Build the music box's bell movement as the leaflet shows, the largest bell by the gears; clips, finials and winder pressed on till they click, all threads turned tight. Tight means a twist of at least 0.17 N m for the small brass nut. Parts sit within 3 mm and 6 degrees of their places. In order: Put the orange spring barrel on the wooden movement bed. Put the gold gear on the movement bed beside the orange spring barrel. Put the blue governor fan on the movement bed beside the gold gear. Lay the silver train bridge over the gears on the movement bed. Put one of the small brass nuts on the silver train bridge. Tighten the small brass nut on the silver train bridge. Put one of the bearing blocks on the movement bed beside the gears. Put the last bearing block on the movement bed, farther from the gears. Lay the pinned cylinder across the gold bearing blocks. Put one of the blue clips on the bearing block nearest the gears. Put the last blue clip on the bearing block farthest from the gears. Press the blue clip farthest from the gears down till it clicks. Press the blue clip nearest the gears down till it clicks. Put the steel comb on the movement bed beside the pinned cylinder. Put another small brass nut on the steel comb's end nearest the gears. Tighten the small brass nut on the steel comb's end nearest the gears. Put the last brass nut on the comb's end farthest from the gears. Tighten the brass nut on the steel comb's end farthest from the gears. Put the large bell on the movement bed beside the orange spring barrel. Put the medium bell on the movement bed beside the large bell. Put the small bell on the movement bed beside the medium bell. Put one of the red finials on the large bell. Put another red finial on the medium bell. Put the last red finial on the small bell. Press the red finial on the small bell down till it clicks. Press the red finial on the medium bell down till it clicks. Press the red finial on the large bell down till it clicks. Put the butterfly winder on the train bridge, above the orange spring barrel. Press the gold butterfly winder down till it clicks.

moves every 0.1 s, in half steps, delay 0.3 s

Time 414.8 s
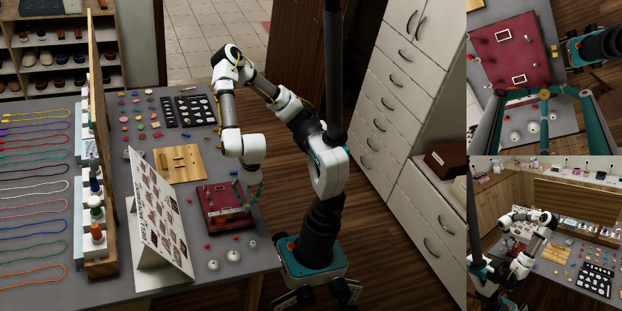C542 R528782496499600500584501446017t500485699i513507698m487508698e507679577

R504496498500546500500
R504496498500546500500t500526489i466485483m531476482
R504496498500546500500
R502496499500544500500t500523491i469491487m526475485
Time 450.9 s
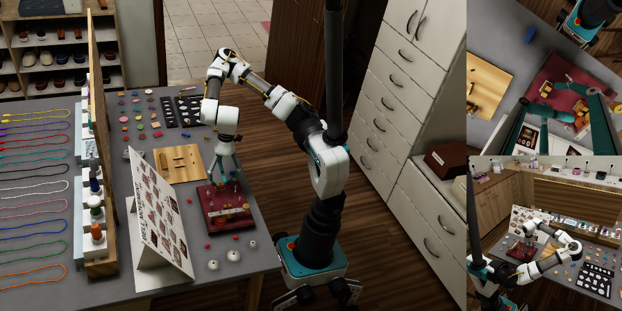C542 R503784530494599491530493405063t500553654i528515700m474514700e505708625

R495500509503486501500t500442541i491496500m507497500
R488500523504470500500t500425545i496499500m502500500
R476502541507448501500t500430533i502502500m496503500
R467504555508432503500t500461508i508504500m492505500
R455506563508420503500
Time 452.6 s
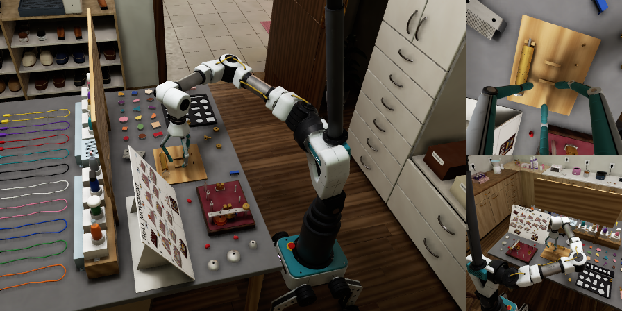C542 R458788560500600499600500507055t500466699i530517700m471517700e509721636

R485496506
hold
hold
hold
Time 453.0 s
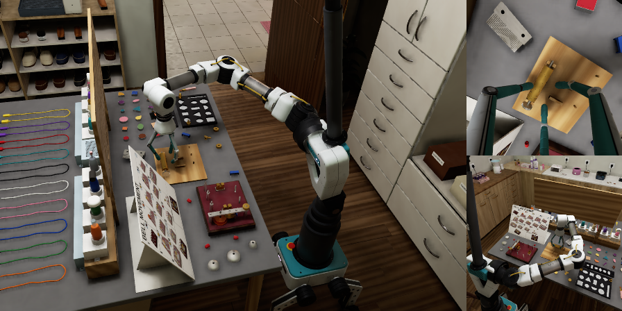C542 R447788565500600500597500526055t500466699i530517700m471517700e506721632

R504498498500500500500
R502506499
R500522500
R500536500500502500500
R500538500
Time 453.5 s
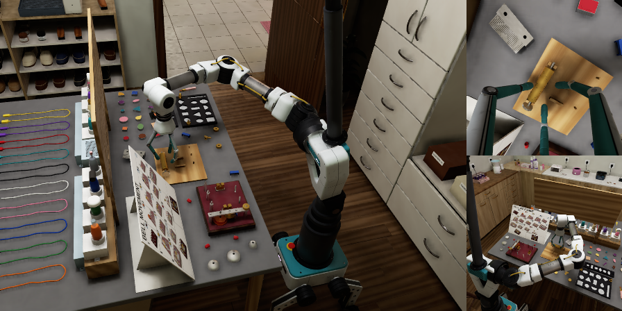C542 R446788565500600500596500527055t500466699i530517700m471517700e506721632

R502528499
R504514498
hold
hold
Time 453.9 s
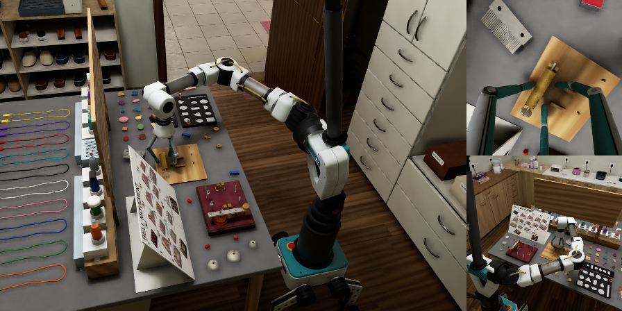C542 R446794565500600500597500526055t500466699i530517700m471517700e505723632

hold
R502498499t500505500i495498500m505497500
hold
Rt500505500i495498500
Rt500499500i495497500m505497500
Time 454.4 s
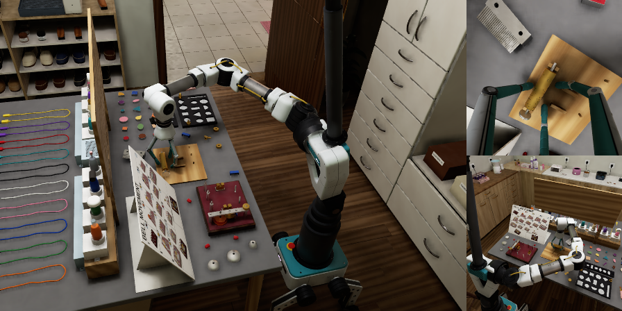C542 R446796565500600500597500526055t500466699i530517700m471517700e505724632

Rt500499500i496497500m505497500
Ri496497500
Ri495497500m505497500
Rm505497500
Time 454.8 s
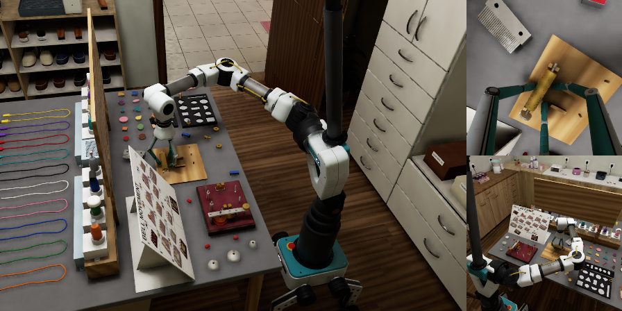C542 R446796565500600500597500526043t500470699i523514700m477513700e505724632

Ri495498500
Ri495498500m505497500
Ri496498500m505497500
Ri496497500
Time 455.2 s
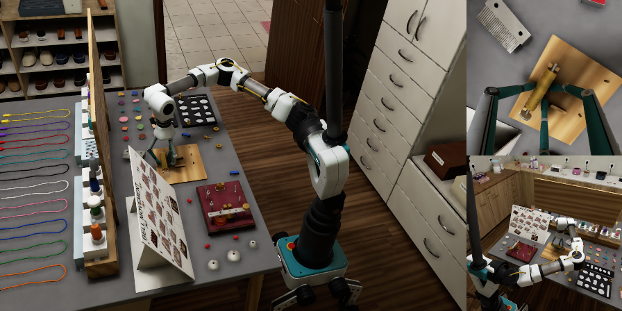C542 R446796565500600500597500526034t500469699i518510700m483510700e505724632

Ri496497500m505497500
Ri496497500m505497500
Ri495497500m505497500
Ri495497500m505496499
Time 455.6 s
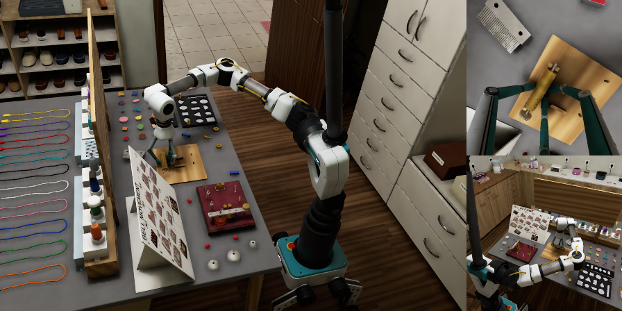C542 R446796565500600500597500526027t500469699i513508700m488507700e505724632

Ri499500500m506496499
Ri499499499m502498499
Rt500509498i490493495m509493495
Rt500517496i480488491m519488490
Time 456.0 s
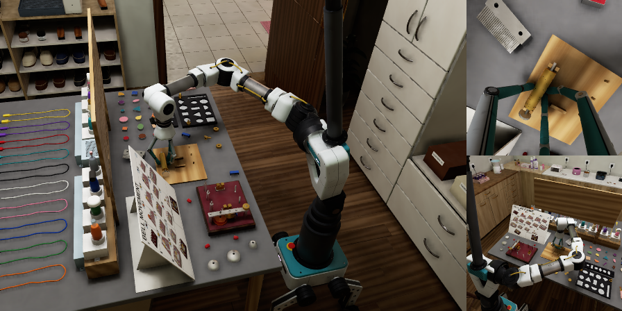C542 R446796565500600500597500526020t500469700i508505700m493505700e505724632

Rt500522494i475485488m525484487
Ri478486489
Rt500521494
Ri477486488m523485488
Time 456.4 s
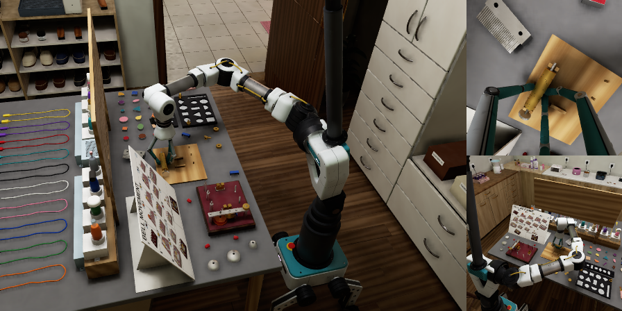C542 R446796565500600500597500526015t500470699i505504698m496504699e505724632

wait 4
R503494497
hold
hold
hold
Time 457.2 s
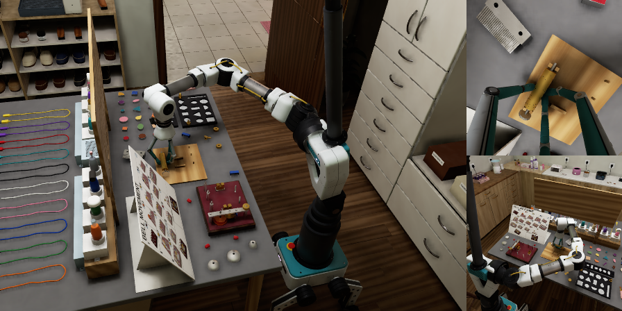C542 R446796565500600500597500526014t500471699i504504698m496504699e505724632

R502476499
R507456497
R524436481
R550430464
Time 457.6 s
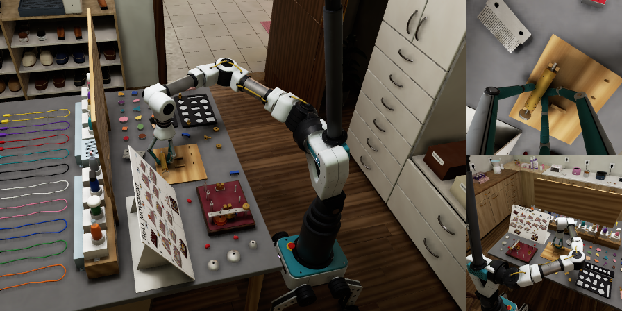C542 R446796565500600500597500526014t500471699i504504698m496504699e505724632

R572432443e500470489
R588438432e499470487
R597446426e497468484
R600452425
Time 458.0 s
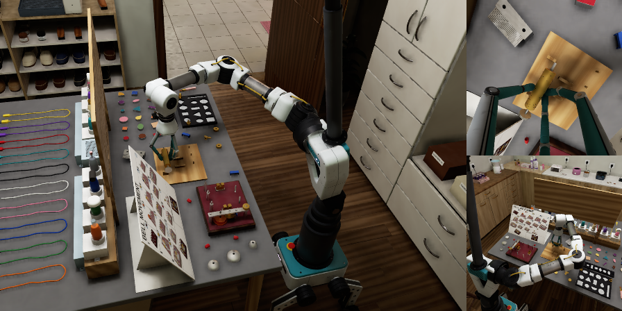C542 R451786561500600500597500526014t500471699i504504698m496504699e506721632

R602458422
R603464421m522484488
R604474419
R604482419
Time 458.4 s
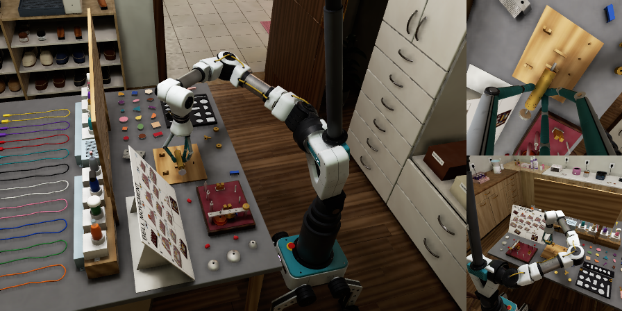C542 R465778550499600500597501526014t500471699i504504698m496504699e506715629

R605494420e479480450
R607502420e480480448
R607510420e479478440
R605514420499498498500e477480431
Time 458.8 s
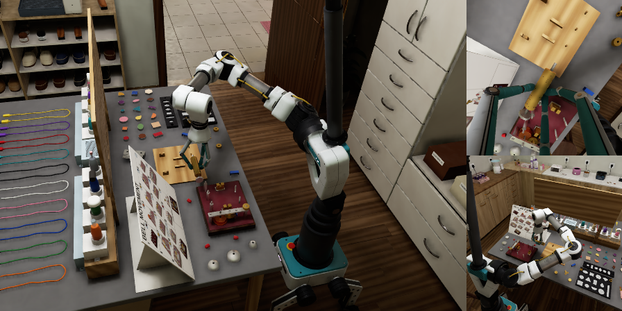C542 R482773537499600500597501526014t500471699i504504698m496504699e503710622

R595528427
R577540441
R551548461
R525546483
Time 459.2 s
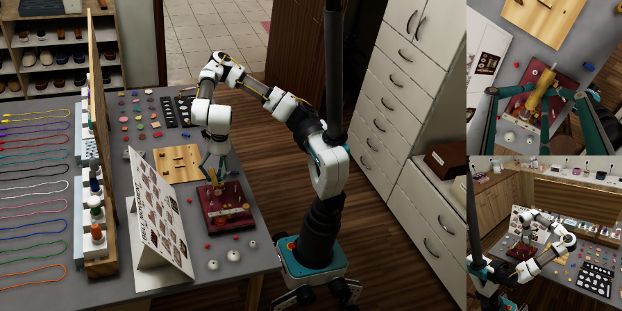C542 R502775521499600501596500526014t500471699i504504698m496504699e499705611

R508530494
R504514498
hold
hold
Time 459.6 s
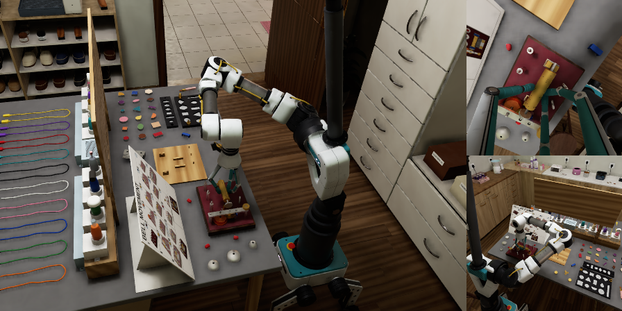C542 R511784515500600500596500527014t500471699i504504698m496504699e496706602

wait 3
R502498499
hold
hold
R502500499
R503502497
R503506497
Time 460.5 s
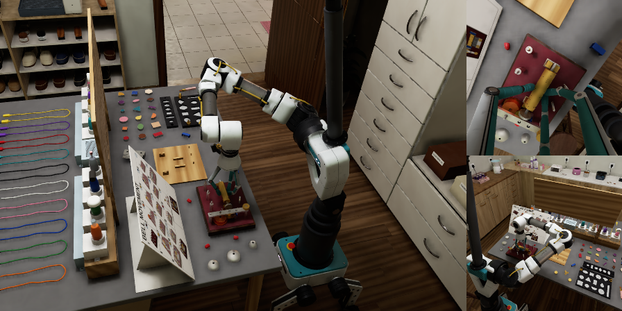C542 R510785515500600500596500527014t500471699i504504698m496504699e495707602

R503508497
R502510499
R502510499
R502510499
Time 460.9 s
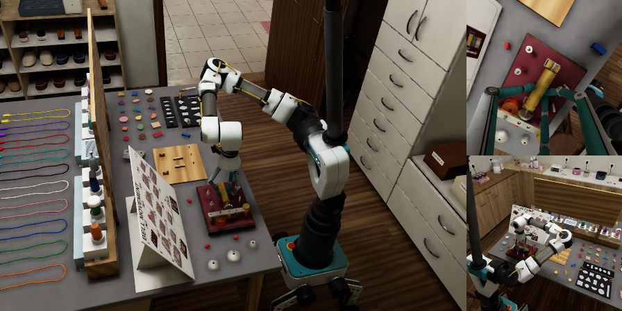C542 R510786515500600500596500527014t500471699i504504698m496504699e495708602

R503510497
R503508497
hold
Rt500521494m521484489
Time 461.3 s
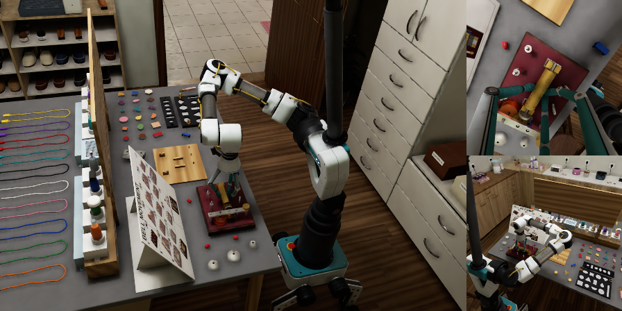C542 R510788515500600500596500527014t500471699i504504698m496504699e494709602

R502498499
hold
hold
R502500499t500511498i488492495m511491495
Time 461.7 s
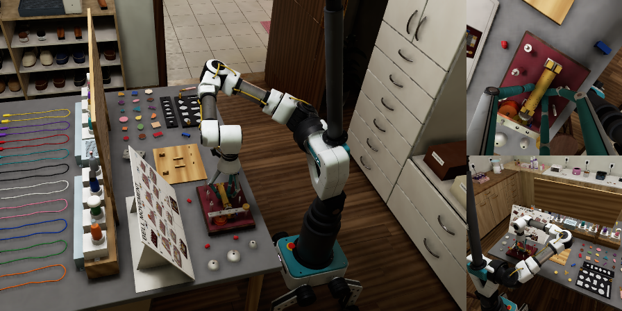C542 R510789515500600500596500527014t500471699i504504698m496504699e494709601

Rt500499500i500500501m501500500
Ri501500500m499500500
Rt500499500i501500500m499500500
Rt500499500i502500499m498500499
Rt500498500i502501500m498501500
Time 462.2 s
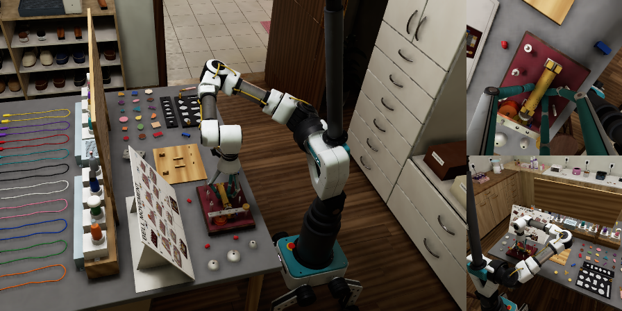C542 R510789515500600500596500527017t500470699i505505699m495505700e494710601

Rt500490500i513506500m487506500
Rt500487500i524512500m476512499
Rt500491501i520510501m479510500
Rt500498500m488506500
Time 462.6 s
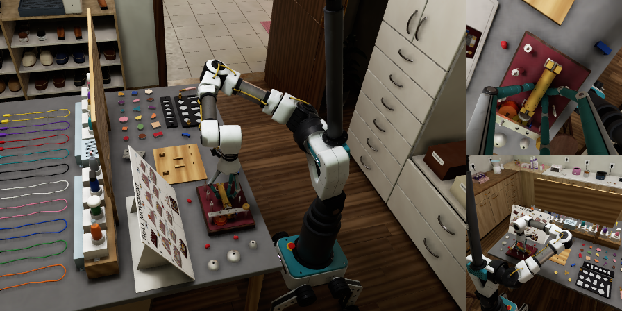C542 R510789515500600500596500527021t500468699i507506699m493506699e494710602

R504488498t500503501m497501501
R504470500t500504500
R505454513500486500500t500504500i500499500
R510448533500462500500t500504500e516492543
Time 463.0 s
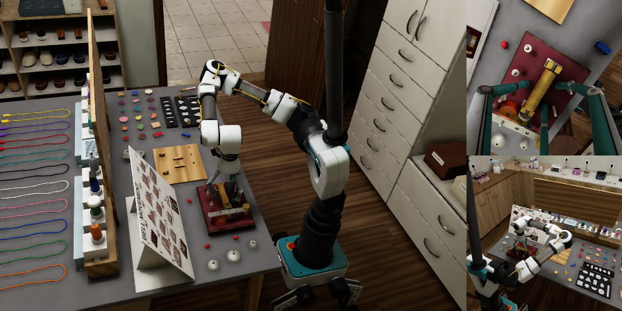C542 R510789515500600500596500527060t500457699i529517700m471517699e494710602

R515454555500442500500t500504500e521500560
R517464566500428500500t500504500e524510572
R517474571500424500500t500503500e525520574
R518486573500420500500e528526575
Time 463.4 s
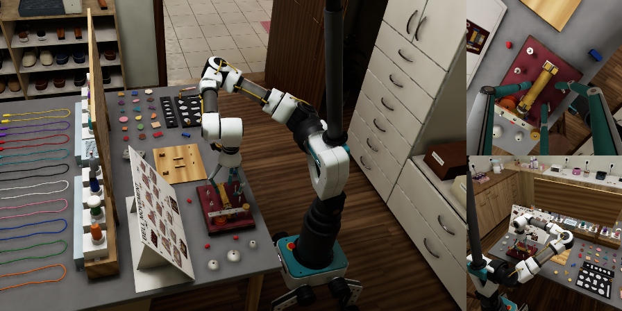C542 R511782518500600500592500539057t500463699i529517700m471517700e496708604

R518500573502420499500
R517512571502420499500
R520526572502420499500
R517538571500420500500
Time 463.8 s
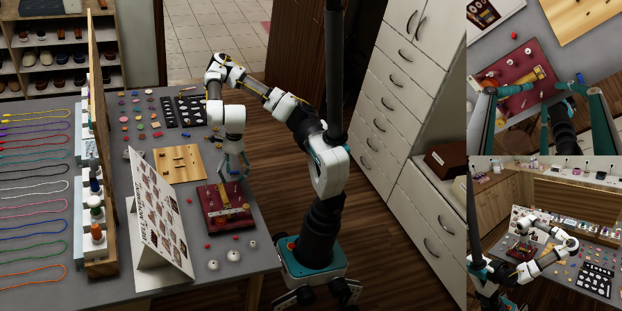C542 R514778531500600499565500576055t500466699i529516700m471517700e500710617

R517546571501422502500
R518550568501424502500
R515546561501434502500
R513538547502448499500e541532554
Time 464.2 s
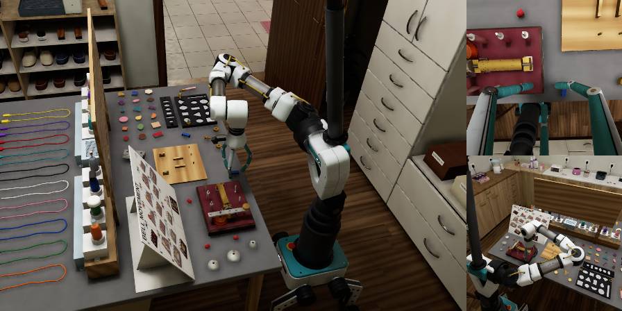C542 R516783544500600500523500597055t500466699i529516700m471517700e505717629

R510524528502466499500
R505510513502482499500
hold
R503498501500498500500
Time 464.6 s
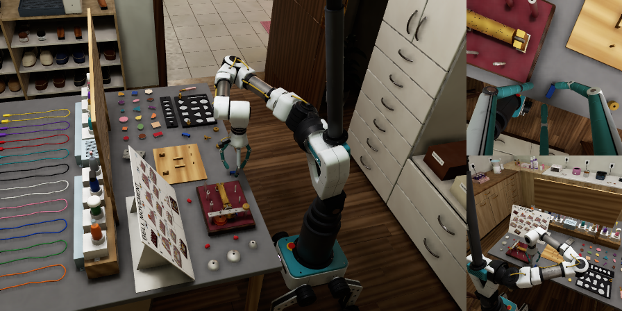C542 R518791553500600500489500599055t500466699i529516700m471517700e512725641

hold
hold
Rt500508501
Rt500510499
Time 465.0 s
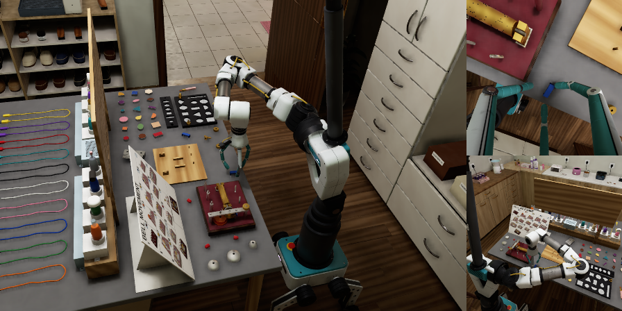C542 R519792555500600500480500598055t500466699i529516700m471517700e514726643

Rt500514497
Rt500514497
Rt500514496
Rt500513496
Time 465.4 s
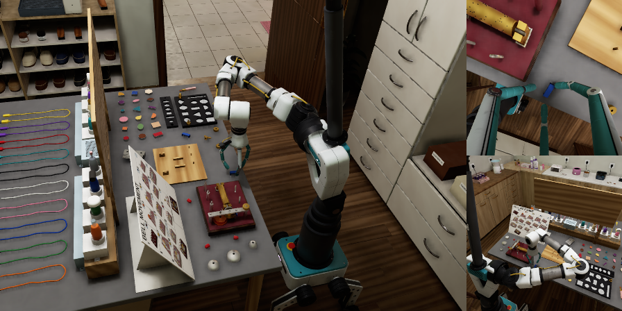C542 R519792555500600500481500598049t500475699i529516700m471517700e514726643

Rt500513495
Rt500513495
Rt500513494
Rt500512494
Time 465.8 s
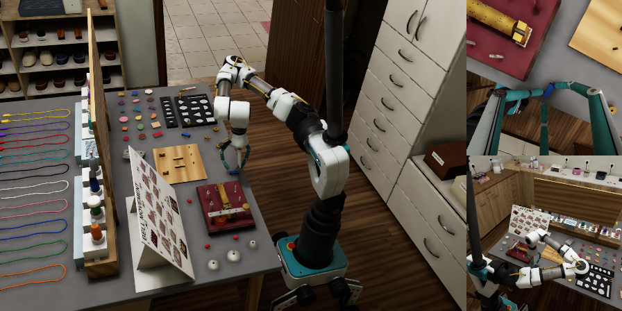C542 R519792555500600500481500598038t500491695i529516700m471517700e514726643

Rt500512494
Rt500512493
Rt500512493
Rt500511492
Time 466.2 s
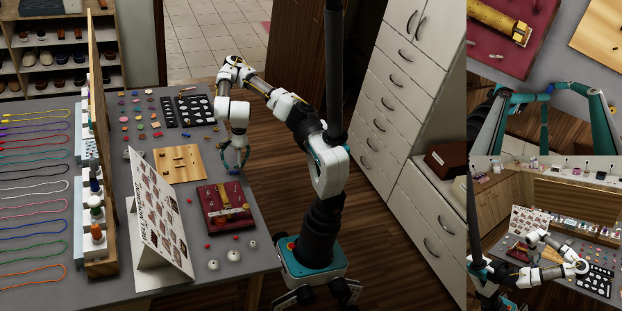C542 R519792555500600500481500598038t500509687i529516700m471517700e514726643

R503508497t500511492
R501524497500502500500t500511491
R501536497t500511491
R502538499t500510492
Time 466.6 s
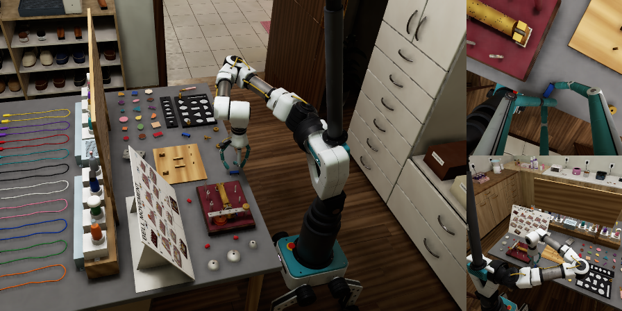C542 R519792555500600500481500598048t500524677i529516700m471517700e514726643

R504530498t500509493
Rt500508494
Rt500508494
Rt500507494
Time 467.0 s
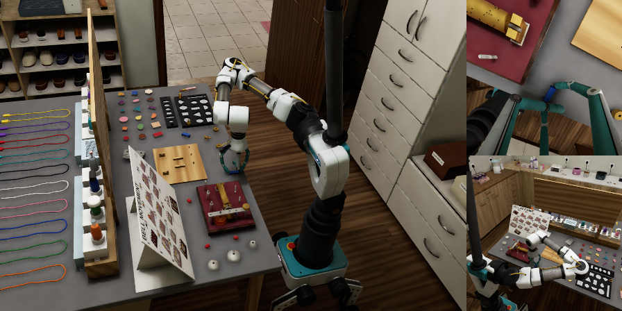C542 R519798555500600500481500598057t500538666i529516700m471517700e514728643

R502498499t500507494
Rt500506495
Ri492495500m509495500
Ri491495500
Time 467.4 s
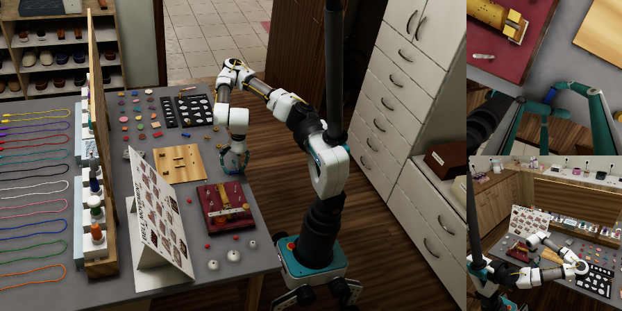C542 R519800555500600500481500598063t500547659i529516700m471517700e514729643

Ri491495499m509495499
Ri489495499m510495499
Ri489496498m511495498
hold
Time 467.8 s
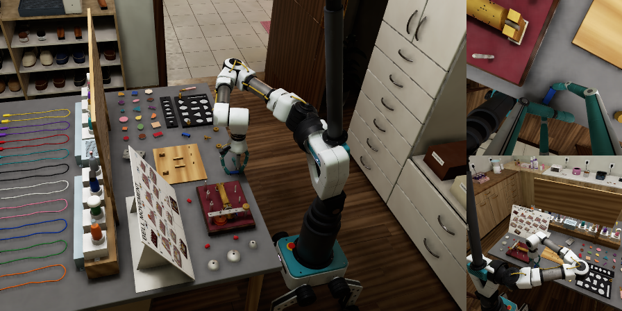C542 R519800555500600500481500598059t500553654i524513700m476513700e514729643

Ri490499498m511498498
hold
hold
hold
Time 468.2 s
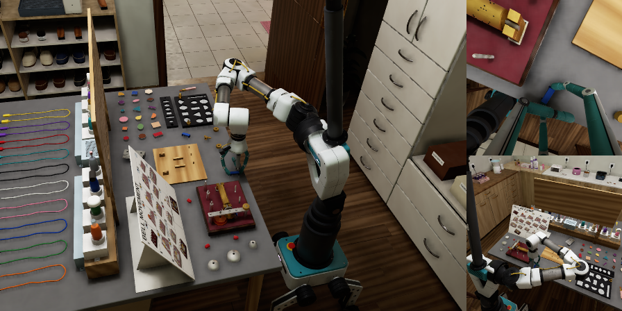C542 R519800555500600500481500598057t500553654i523511700m477511700e514729643

R501480491
R500462478
R496442450e466464456
R493432423501498502500
R490428400501496502500
R489428387500494500500
R488436379
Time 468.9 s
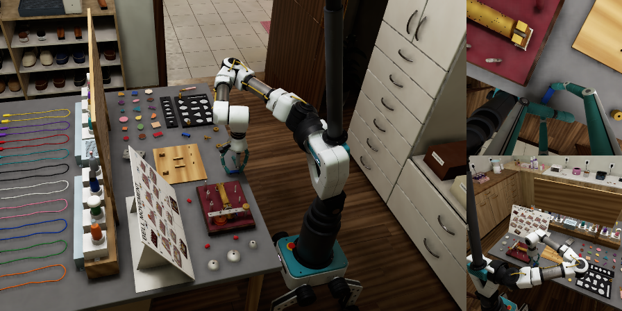C542 R518795552500600500481500598057t500553654i523511701m477511700e511727640

R486448375500494500500e451460380
R486466371e458466376
R487482368498494501500e465476378
R488498370498494501500e471490380
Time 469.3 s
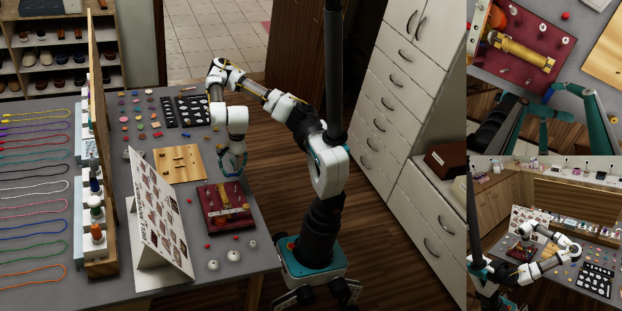C542 R516783534500600500479500598057t500553654i523511701m477511700e499717620

R486508380498494501500e477500390
R490520411e484510418
R495526443e491510454
R500520474e495512483
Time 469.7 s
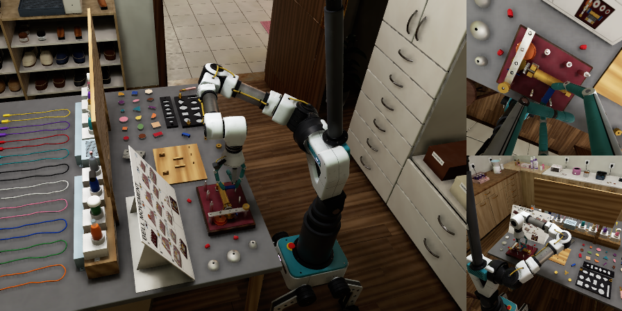C542 R513779511500600501476499597057t500553654i523511701m477511700e492712597

hold
hold
hold
R502500499
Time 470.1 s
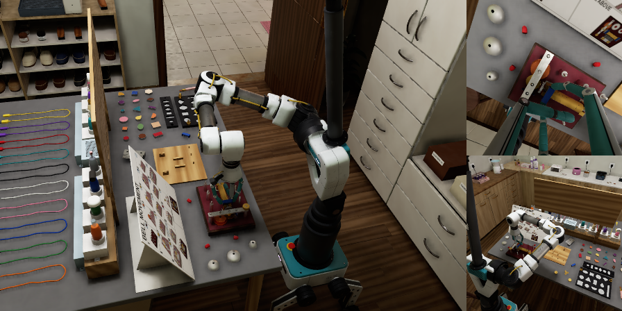C542 R511783499500600501474500597057t500553654i523511701m477511700e490713585

R503502497
R505506496
R505508496
R503510497
